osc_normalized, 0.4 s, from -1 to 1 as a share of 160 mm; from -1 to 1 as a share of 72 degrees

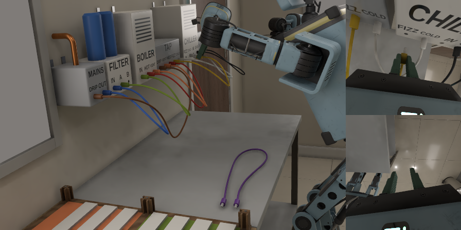R 368 -341 230, 0 1 -100, 43 -90 -1, 35. L 589 61 342, 46 8 -88, 18 -98 0, 15. Base. Camera -355 1685 613, 55 -79 -28, -83 -55 -7

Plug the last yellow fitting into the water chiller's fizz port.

[0.000, 0.000, 0.000, 0.000, 0.000, 0.000, 0.36, 0.049, 0.009, -0.009, 0.000, 0.000, 0.000, 1.00, 0.000, 0.000, 0.000]
